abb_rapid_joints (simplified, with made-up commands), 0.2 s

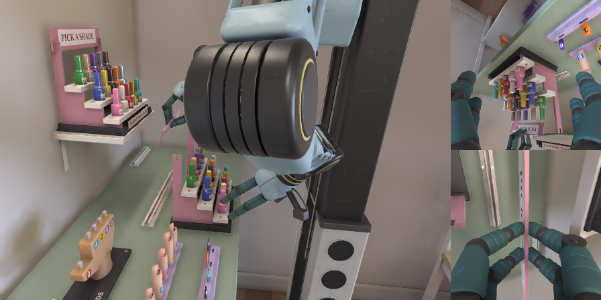R joints -29 39 -14 132 6 -68 37, 353 -244 221, 48 -2 -88, 88 2 48, 0, tips 19 -7 130, 19 6 130, -19 6 131, -19 -8 130. L joints 20 51 -125 122 -52 -58 -5, 92 77 153, 41 -49 -77, 76 64 0, 112, tips 19 66 131, 19 -66 131, -19 -66 131, -19 66 131. Torso joints 932. Base. Camera 127 686 511, 5 -93 -37, -100 -8 6
T_ROB_R: MoveAbsJ [-29.2,38.7,-14.3,132.4,6.0,-67.7,37.1], v10, fine, tool0;
T_ROB_R: g_MoveTo 0.0;
T_ROB_R: Set_thumb [18.5,-7.5,129.6];
T_ROB_R: Set_index [18.6,6.2,129.8];
T_ROB_R: Set_middle [-18.6,5.8,130.8];
T_ROB_R: Set_ring [-18.6,-7.8,130.3];
T_ROB_L: MoveAbsJ [19.6,50.7,-125.0,122.2,-51.9,-58.4,-5.5], v10, fine, tool0;
T_ROB_L: g_MoveTo 111.7;
T_ROB_L: Set_thumb [18.9,66.3,130.9];
T_ROB_L: Set_index [18.6,-66.2,131.2];
T_ROB_L: Set_middle [-18.6,-66.0,131.1];
T_ROB_L: Set_ring [-18.6,66.2,131.1];
Set_torso [932.3];
Set_base [0.0,0.0,0.0];

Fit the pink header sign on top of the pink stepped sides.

T_ROB_R: MoveAbsJ [-30.6,30.8,-26.5,138.9,-11.0,-73.8,41.1], v300, fine, tool0;
T_ROB_R: Set_thumb [18.5,13.1,117.9];
T_ROB_R: Set_index [18.6,-23.5,108.2];
T_ROB_R: Set_middle [-18.6,-26.8,107.2];
T_ROB_R: Set_ring [-18.6,24.5,107.9];
T_ROB_L: MoveAbsJ [19.6,50.7,-125.0,122.2,-52.0,-58.3,-5.4], v10, fine, tool0;
T_ROB_L: Set_thumb [18.8,66.3,131.0];
T_ROB_L: Set_index [18.6,-65.4,131.0];
T_ROB_L: Set_middle [-18.6,-65.3,131.0];
T_ROB_L: Set_ring [-18.6,65.5,131.0];
Set_base [-0.1,-0.1,0.0];
